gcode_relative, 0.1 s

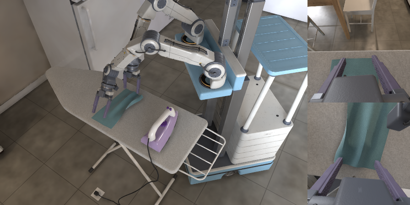R 690 -2 933, 15 17 -97, 76 -65 0, 79. L 888 148 934, 43 52 -74, 76 -65 -1, 64. Camera 732 1099 2035, -10 -66 -75, -98 19 -3

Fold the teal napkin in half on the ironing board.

T2 G91 G1 X0.0 Y0.0 Z0.5
